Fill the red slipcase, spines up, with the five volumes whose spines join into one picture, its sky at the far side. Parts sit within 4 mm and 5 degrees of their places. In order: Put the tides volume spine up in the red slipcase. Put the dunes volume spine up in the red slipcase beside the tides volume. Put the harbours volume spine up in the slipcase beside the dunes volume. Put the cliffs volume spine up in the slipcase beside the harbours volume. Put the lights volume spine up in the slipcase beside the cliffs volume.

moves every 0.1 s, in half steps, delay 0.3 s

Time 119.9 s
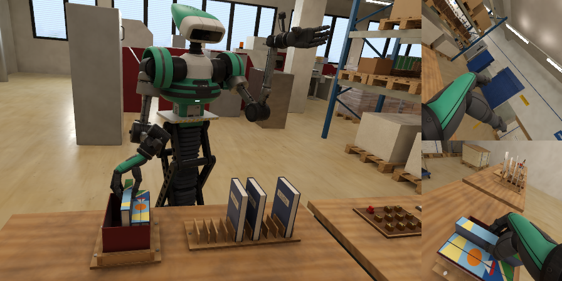C519 R442623441508595471405499470020t516528624i523564626m504563625r487561621l474559609e432600540 L589479514485489402401508514096t515512623i521394624m504394625r487393622l472396602e565572574

hold
hold
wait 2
R501494502i497476490
hold
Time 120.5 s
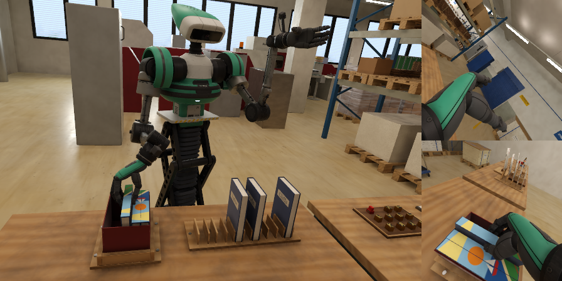C519 R442625441508595471405499470020t516528624i523564626m504563625r487561621l474559609e432600541 L589479514485489402401508514096t515512623i521394624m504394625r487393622l472396602e565572574

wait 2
Rt501521493i497488496m500497499r500497499l500499500
R503496501t500501500i499500500m500500501r500499500l499500500
Rt500499500i500501500m500501500r500501500l500501500
Rt500499500i501502500m500502500r500502500l500502500
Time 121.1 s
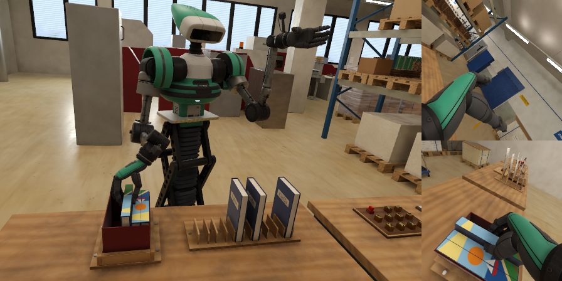C519 R442625441508595471405499470021t516528624i524564626m504563625r487561621l474559609e432600541 L589479514485489402401508514096t515512623i521394624m504394625r487393622l472396602e565572574

Rt500499499i501502499m500503499r500503500l500503500
Rt500495500i499506500m500507500r500508500l499511500
Ri498506500m500507500r500509500l499512500
Ri498504500m500504500
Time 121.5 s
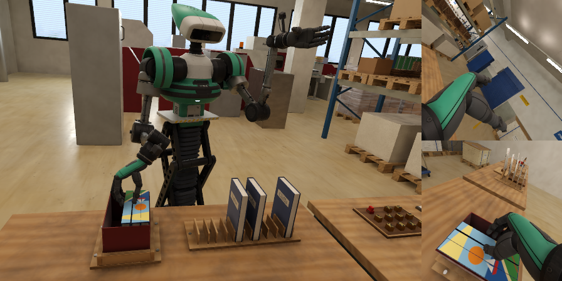C519 R443624441508595471405499470025t516526624i524566626m504565625r487563621l474561609e432600541 L589479514485489402401508514096t515512623i521394624m504394625r487393622l472396602e565572574

R498502501t499500500
R498502501
Ri499500500
hold
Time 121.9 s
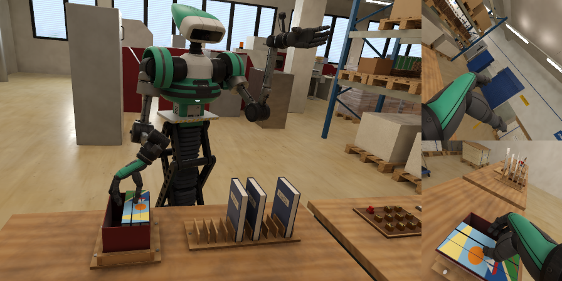C519 R442624442508595471405499470034t515522625i522571626m504571625r487572621l473573609e432600541 L589479514485489402401508514096t515512623i521394624m504394625r487393622l472396602e565572574

hold
R500480500t500497500i500503500m500504500r500503500l500504500
R501456502
R510420504494492502500
R524398512489480505500e485496491
R553406528483462511500e471500510
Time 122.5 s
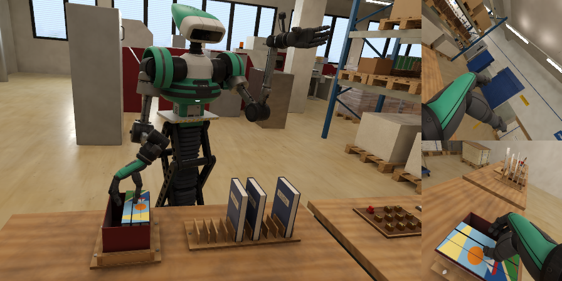C519 R442622442509595471405499470037t515521624i521573626m504573625r487573622l473576609e432600540 L589479514485489402401508514096t515512623i521394624m504394625r487393622l472396602e565572574

R580432543480446519500e463504526
R604460555482436525500e463504532
R615478559487434527500e464500523
R622494565491436530500e473498513
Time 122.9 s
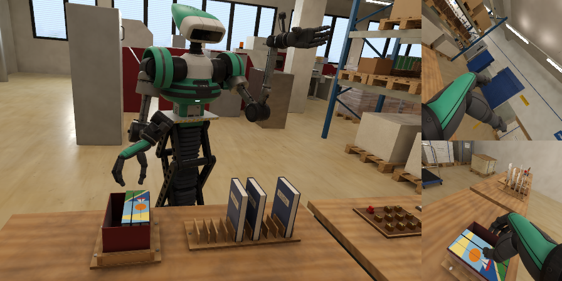C519 R450604445509593464412490453040t515520624i521574626m504575625r487575622l473577609e428600542 L589479514485489402401508514096t515512623i521394624m504394625r487393622l472396602e565572574

R624506566492436529500e482496503
R627514567495438530500e492498497
R628518569495438530500e502498488
R626524570493440531500e509498485
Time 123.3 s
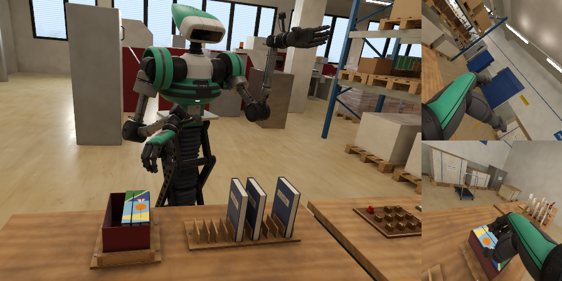C519 R474599457507591459446469422040t515520624i521574626m504575625r487575622l473577609e422600545 L589479514485489402401508514096t515512623i521394624m504394625r487393622l472396602e565572574

R623530569491440532500e517498482
R623532569489438532500e525498481
R623536569489438532500e531498481
R623540569488438533500e537498479
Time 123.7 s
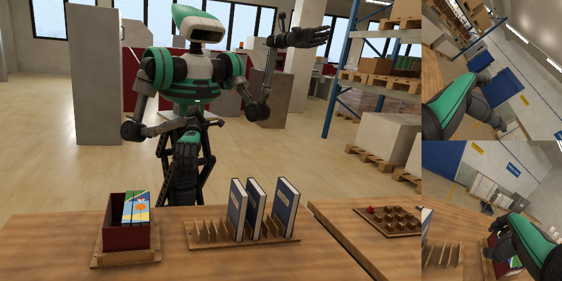C519 R502604473504590457497457410040t515520624i521574626m504575625r487575622l473577609e424599542 L589479514485489402401508514096t515512623i521394624m504394625r487393622l472396602e565572574

R622542567483440533500e542496476
R618548562479440532500
R615548559477440533500
R609550555475440534500
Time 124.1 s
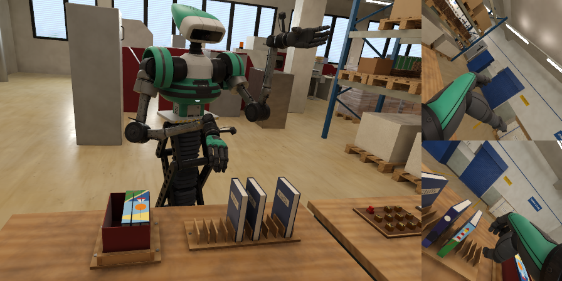C519 R524611485502587451540455420040t515520624i521574626m504575625r487575622l473577609e432599537 L589479514485489402401508514096t515512623i521394624m504394625r487393622l472396602e565572574

R607552551472442533500
R601554545469446534500
R593554538462450535500e565482480
R585552528458452534500
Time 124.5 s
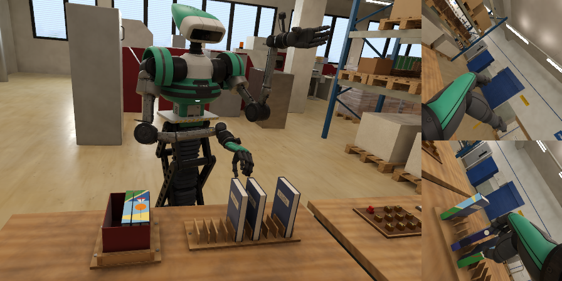C519 R547620496504578438578458453040t515520624i521574626m504575625r487575622l473577609e443598534 L589479514485489402401508514096t515512623i521394624m504394625r487393622l472396602e565572574

R575550519456456535500
R564546508452460535500
R552542496449464534500
R537534479450468531500
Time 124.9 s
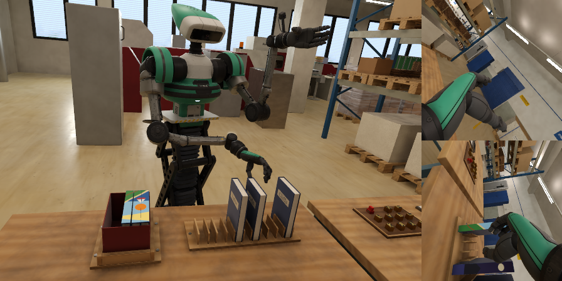C519 R568631503511557419597477497040t515520624i521574626m504575625r487575622l473577609e456594531 L589479514485489402401508514096t515512623i521394624m504394625r487393622l472396602e565572574

R521526468453474528500
R512516465468482517500
R506510472484490509500
R503504481494496502500
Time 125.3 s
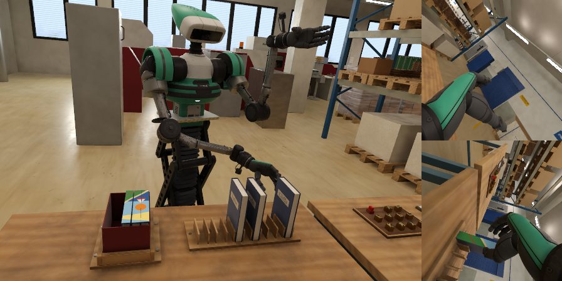C519 R577637499520529407597503522040t515520624i521574626m504575625r487575622l473577609e465590530 L589479514485489402401508514096t515512623i521394624m504394625r487393622l472396602e565572574

R500502494498500501500
hold
hold
hold
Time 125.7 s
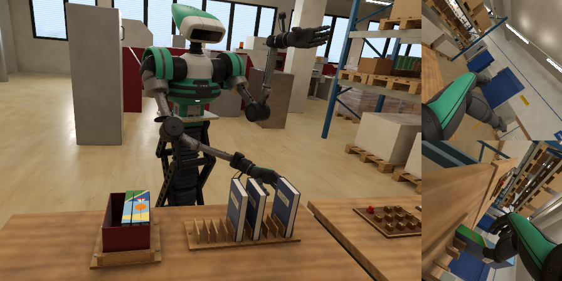C519 R578639495523523405596509526040t515520624i521574626m504575625r487575622l473577609e466589529 L589479514485489402401508514096t515512623i521394624m504394625r487393622l472396602e565572574

hold
R504500488
R507498475498502501500
R511498463
R509498459
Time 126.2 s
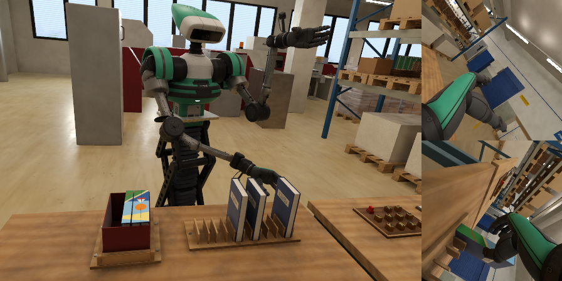C519 R578639495523523405596509526040t515520624i521574626m504575625r487575622l473577609e467588529 L589479514485489402401508514096t515512623i521394624m504394625r487393622l472396602e565572574

R506500463
R506500472t500504500i500496500m500497500r500497500l500497500
R504498483t500510500i500490500m500492500r500492500l500491500
Rt500513500i500486500m500488500r500488500l500487500
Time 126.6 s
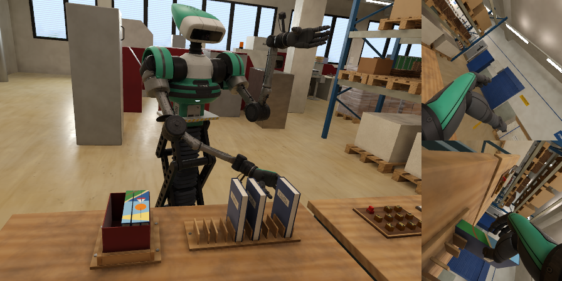C519 R579638487522522405596510525040t515520624i521574626m504575625r487575622l473577609e470586528 L589479514485489402401508514096t515512623i521394624m504394625r487393622l472396602e565572574

Rt500512500i500487499m500488500r501488500l500488500
Rt500501499i500497499m500497500r501494500l500494500
Rt502516494i499491496m500501498
Rt504532487i499484494m500498497r500496499
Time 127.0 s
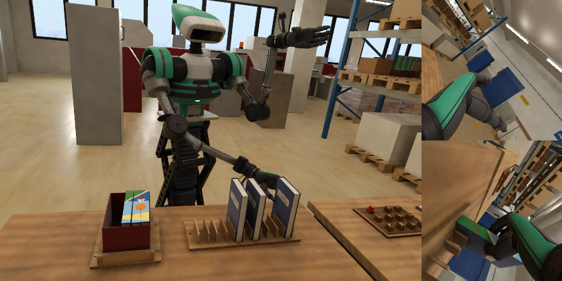C519 R580638484522522405596509525023t515527625i521565627m504565625r487565622l473566609e471586527 L589479514485489402401508514096t515512623i521394624m504394625r487393622l472396602e565572574

R500500500t505540481i499478491m500493496r500495498
Rt504538482i499477491r500494498
Rt504538482i499475490m500491497r501493498l500499500
R499496503504500500500
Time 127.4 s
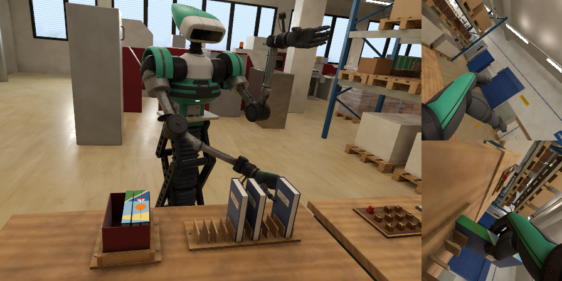C519 R580638484522522405596510525020t515530624i521565626m504564624r487562622l473562609e471586527 L589479514485489402401508514096t515512623i521394624m504394625r487393622l472396602e565572574

R499490503510500503500
R498482505517500504500m501493498l500499500e485494478
R499472507524500505500e481490469
R496464512532500509500e479486465
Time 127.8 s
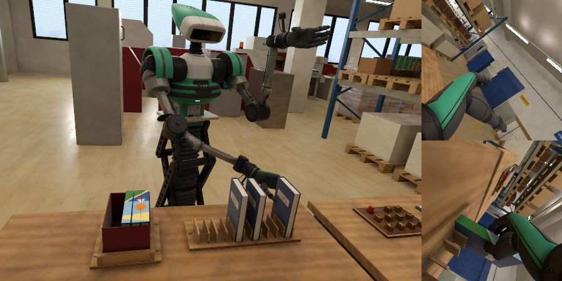C519 R580637484522525406596509525020t517529624i525564626m504563624r488562622l473562609e470586527 L589479514485489402401508514096t515512623i521394624m504394625r487393622l472396602e565572574

R496460517539500510500r500493497l501498500e482480462
R497458519542500509500
R496462517545500510500
R497468510548500511500
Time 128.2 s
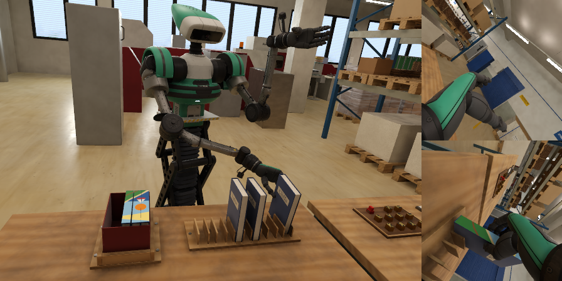C519 R579632487520545413596509527020t518529624i526564626m505563624r488562622l473561609e466583520 L589479514485489402401508514096t515512623i521394624m504394625r487393622l472396602e565572574

R499472503548500513500
R500478496548500513500
R500480489550500512500
R503482486552502511500t500539481i494475490m500494498r501495498
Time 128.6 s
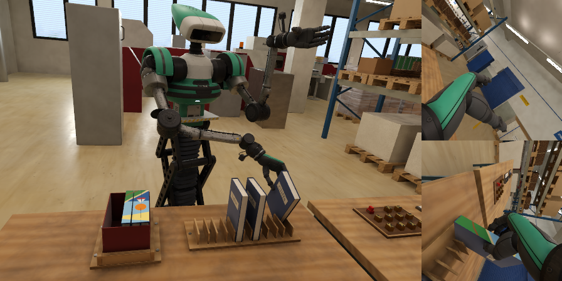C519 R579626490516572432595506530020t518529624i526564626m505563624r487561621l473561609e465576513 L589479514485489402401508514096t515512623i521394624m504394625r487393622l472396602e565572574

R505470485555502512500
R505430487552500511500
R504386488545500510500
R503360492533500506500
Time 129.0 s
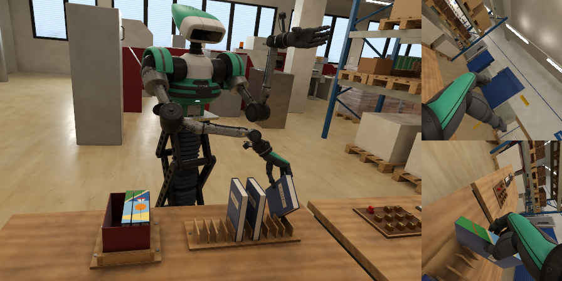C519 R579621488508594466595503531020t515530624i518565626m505564625r488561621l473560609e470569509 L589479514485489402401508514096t515512623i521394624m504394625r487393622l472396602e565572574

R500354494521500504500
R491352495510500504500e508434477
R480358493502500506500e498432473
R451378481492498507500t502537483i503474490m500492497r500496499l499500500
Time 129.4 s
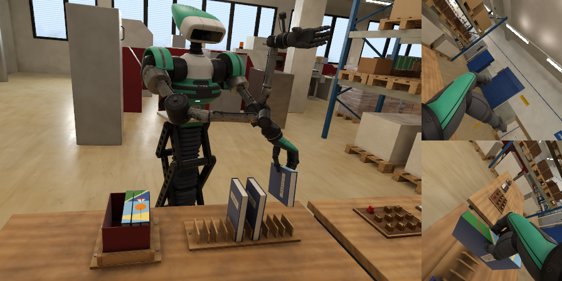C519 R580598487505599486595500532020t515530624i517565626m504564625r488561621l474560609e475557506 L589479514485489402401508514096t515512623i521394624m504394625r487393622l472396602e565572574

R420402468486498512500
R391428456483498516500
R377450453485496515500
R370472452487496516500
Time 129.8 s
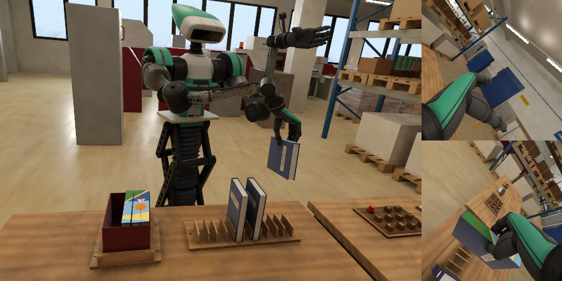C519 R570573483500599483594506533020t515530624i519565626m504564625r488561621l473560609e470546499 L590479514485489402401508514096t515512623i521394624m504394625r487393622l472396602e565572574

R370486452489496515500
R369494450491498515500
R367500451495498513500e398496488
R366506453499498513500t501537483r500495498l501499500
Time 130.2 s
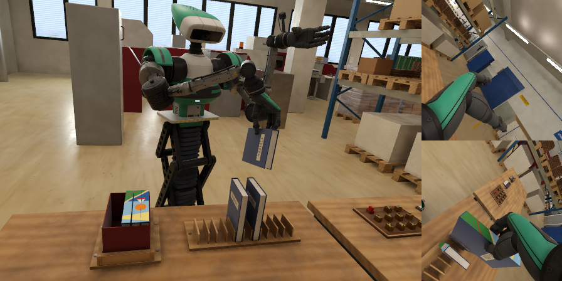C519 R541565472490596472592519535020t515530624i520565626m504564625r488562622l473560609e453545493 L589479514485489402401508514096t515512623i521394624m504394625r487393622l472396602e565572574

R366512453501498513500
R366516453504500509500
R364518454505500507500
R364520454509502505500
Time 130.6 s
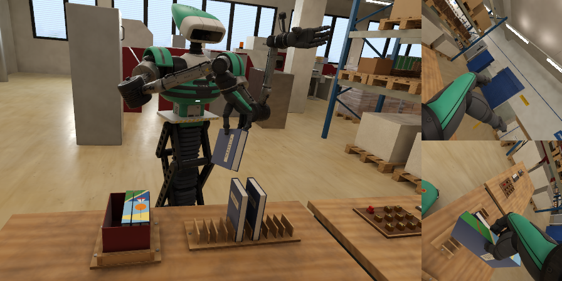C519 R517567463484594471590526536020t515530624i520565626m504564625r487562621l473561610e432545491 L589479514485489402401508514096t515512623i521394624m504394625r487393622l472396602e565572574

R365522456510502504500
R366526458513502501500
R367528459517504499500e425488533
R369532461518506497500e435482531
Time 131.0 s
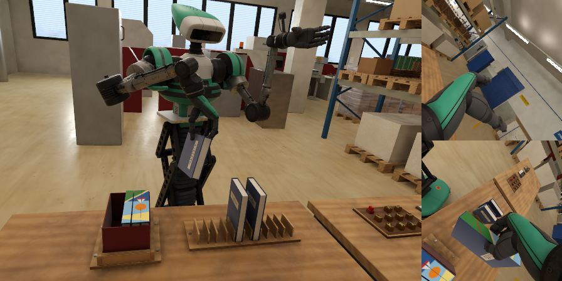C519 R486572453481596477589526537020t515530624i520565626m504564625r487562621l473560610e413545496 L589479514485489402401508514096t515512623i521394624m504394625r487393622l472396602e565572574

R370536462519506494500
R370542462521506489500
R373546465524508484500t500537483m500493497l500499499
R386550471525510481500
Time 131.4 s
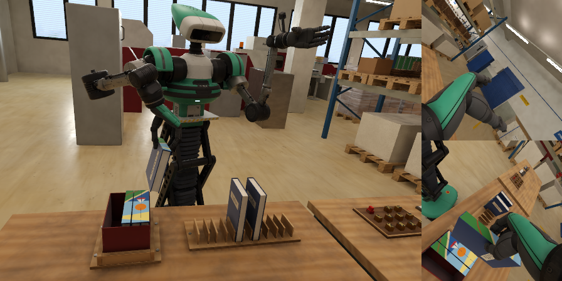C519 R458580445485598491591517537020t515530624i520565626m504564625r487562621l473560610e399542502 L589479514485489402401508514096t515512623i521394624m504394625r487393622l472396602e565572574

R407550478522508480500
R441540487517506484500
R469526493511504489500
R490510497
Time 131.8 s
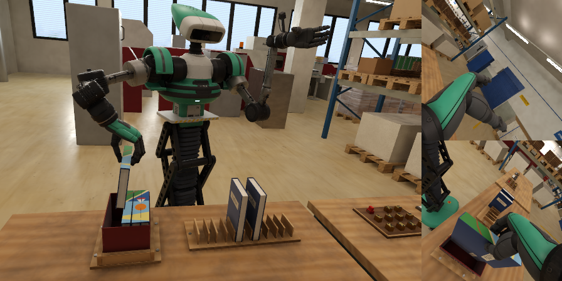C519 R438589440498600507594500533020t515530624i520565626m504564625r487562621l473561609e396544504 L589479514485489402401508514096t515512623i521394624m504394625r487393622l472396602e565572574

hold
hold
hold
hold
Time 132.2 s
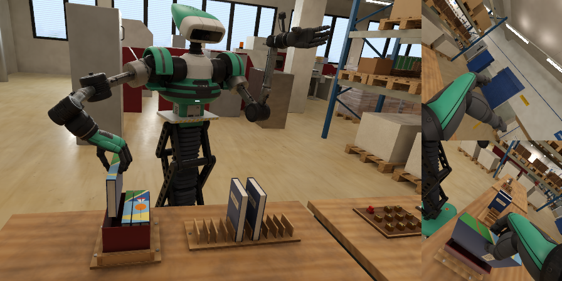C519 R434593439503599512595494531020t514529624i520565626m504564625r487562621l473561609e398546504 L589479514485489402401508514096t515512623i521394624m504394625r487393622l472396602e565572574

hold
R501494502
hold
R501494502
hold
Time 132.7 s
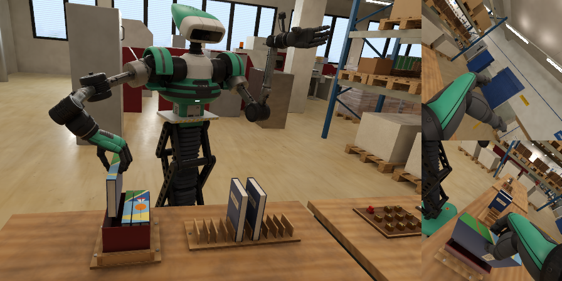C519 R435593439502599511595494532020t514529624i520565626m504564625r487562621l473561609e398546504 L589479514485489402401508514096t515512623i521394624m504394625r487393622l472396602e565572574

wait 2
R498502505490498496500
R497506508482496492500
R495510509485496495500
R498514505
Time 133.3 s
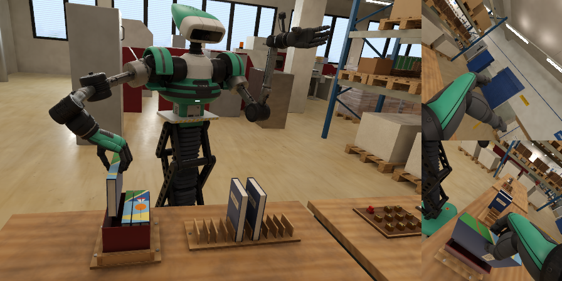C519 R435593439503599511595494532020t514529624i520565626m504564625r487562621l473561609e396545505 L589479514485489402401508514096t515512623i521394624m504394625r487393622l472396602e565572574

R501522502499500498500
R504526500
R507524506
R505518511
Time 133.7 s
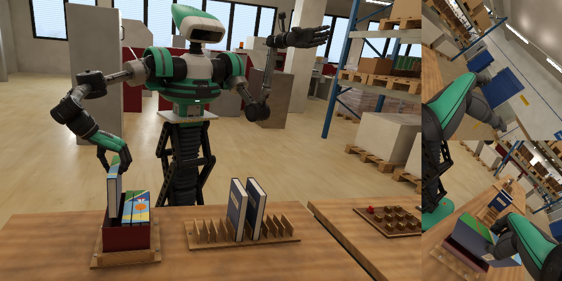C519 R434596440505600502594494534020t514529624i520565626m504564625r487562621l473561609e393545507 L589479514485489402401508514096t515512623i521394624m504394625r487393622l472396602e565572574

R503510514
R503508512501500502500
R505516507503500501500
R509530501506500498500
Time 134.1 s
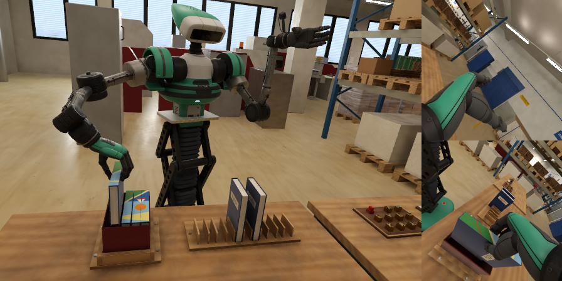C519 R435602442506600503594494534020t514529624i520565626m504564625r487562621l473561609e392546508 L589479514485489402401508514096t515512623i521394624m504394625r487393622l472396602e565572574

R508548493509500496500
R506560489509500496500r501496499l499499500
R504566488508498494500
R503564490506498493500
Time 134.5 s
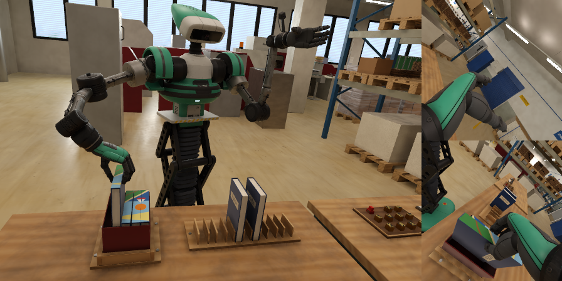C519 R436606442506600505594492534020t514529624i520565626m504564625r487562621l473561609e396550506 L589479514485489402401508514096t515512623i521394624m504394625r487393622l472396602e565572574

R502554495504500494500
R502540499501500497500
R500520500
hold
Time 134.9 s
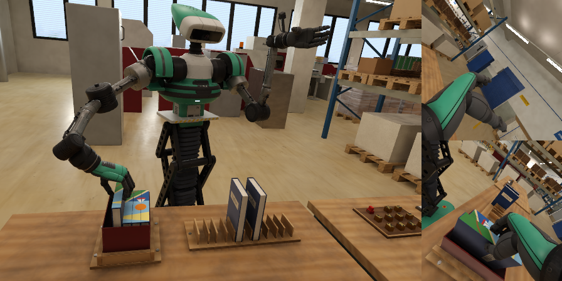C519 R437622440511599512593486533020t514529624i520565626m504564625r488562621l472561609e408557502 L589479514485489402401508514096t515512623i521394624m504394625r487393622l472396602e565572574

hold
hold
Rt499520494i500487496m500497499r500498499
Rt501500500i500499500m500499500r500499500l501500500
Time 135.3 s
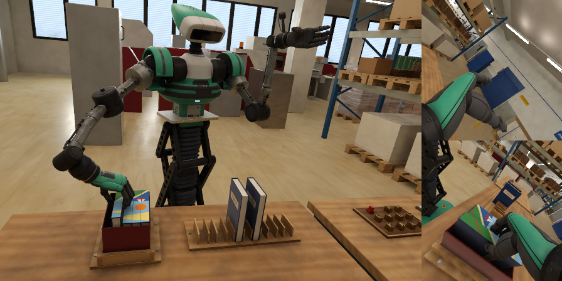C519 R436625440511599512593486533020t514529624i520565626m504564625r488562621l472561609e410558501 L589479514485489402401508514096t515512623i521394624m504394625r487393622l472396602e565572574

Rt500499500i500501500m500501500r500501500l500501500
Rt500499500i500502500m500502500r500502500l500502500
Ri500502500m500503500r500503500l499503500
Rt500494500i500506500m500507500r500508500l500509500
Ri501505499l500510500
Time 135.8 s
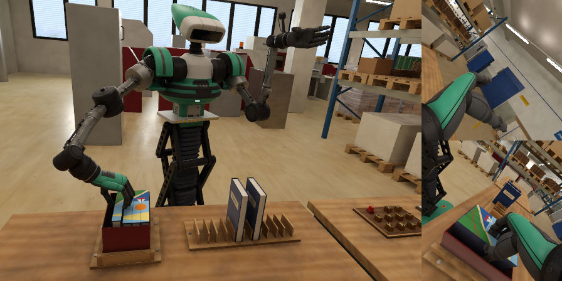C519 R437624440511599511593486533023t515527624i520566626m504565625r488563621l473562609e410558501 L589479514485489402401508514096t515512623i521394624m504394625r487393622l472396602e565572574

Rt500496500i501503499m500503500r500505500l500508500
Rt500499500
R498502501
Rt500501500i500499500
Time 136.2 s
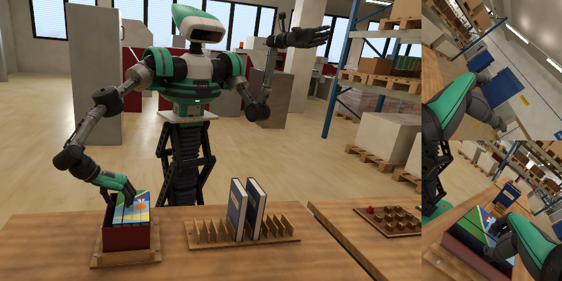C519 R437624440511599511593486533034t515522624i521571625m504571625r488571622l472572609e410558501 L589479514485489402401508514096t515512623i521394624m504394625r487393622l472396602e565572574

R500500500
hold
hold
R500484500t500496500i500504500m500503500r500504500l500504500
R503462501
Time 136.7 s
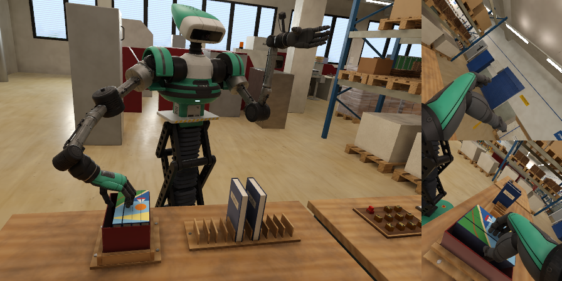C519 R437625440511599511593486533033t515523624i521571625m504571625r488571622l472573609e410558501 L589479514485489402401508514096t515512623i521394624m504394625r487393622l472396602e565572574

R509430505500498504500m500503500e453468513
R522408512497496510500e443456515
R553420528492494518500
R585452545486492525500
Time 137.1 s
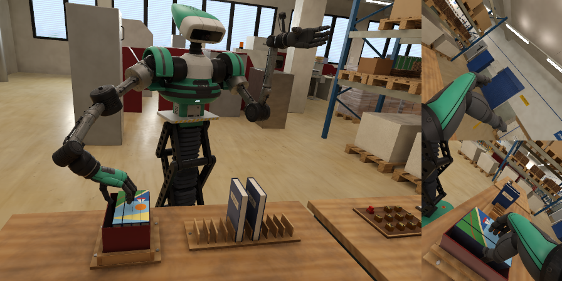C519 R437617440510599511593487534040t515519624i521574625m504574625r488575622l472577609e405555502 L589479514485489402401508514096t515512623i521394624m504394625r487393622l472396602e565572574

R609484561480492525500
R621504569475492523500
R624518575472494520500
R621528578467494514500
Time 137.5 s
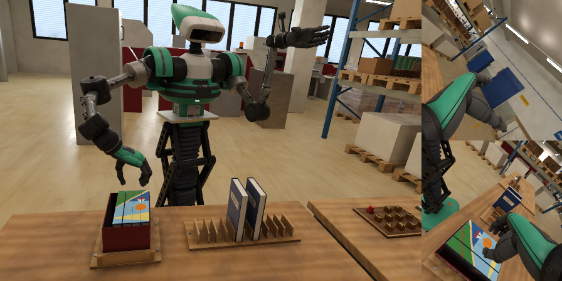C519 R452606447493600502592506539041t515519624i521575625m504575625r488575622l472577609e396549506 L589479514485489402401508514096t515512623i521394624m504394625r487393622l472396602e565572574

R617534580464496506500
R612538579463496500500e517522495
R607540577461496494500
R601542573461496490500
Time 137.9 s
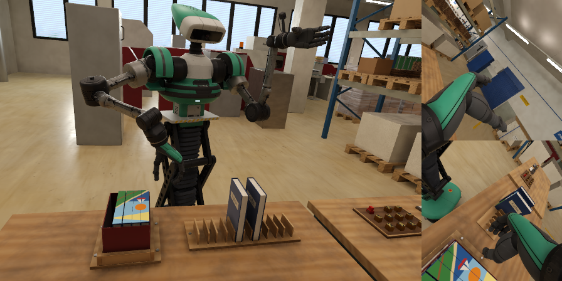C519 R476611462481596479589526538041t515519624i521575625m504575625r488575622l472577609e397551506 L589479514485489402401508514096t515512623i521394624m504394625r487393622l472396602e565572574

R593542568462496487500
R583540561463496485500
R574538554464496480500
R567536548466496479500
